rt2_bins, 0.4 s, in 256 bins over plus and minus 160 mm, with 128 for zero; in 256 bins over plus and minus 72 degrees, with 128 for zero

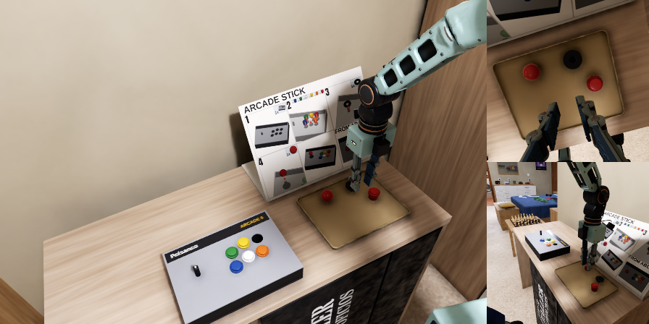R 495 96 112, 0 0 -100, 22 -98 0, 30. Base. Camera -114 461 817, 74 -6 -67, -17 -98 -10

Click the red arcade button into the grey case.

0 143 89 111 128 128 115 200 128 128 128
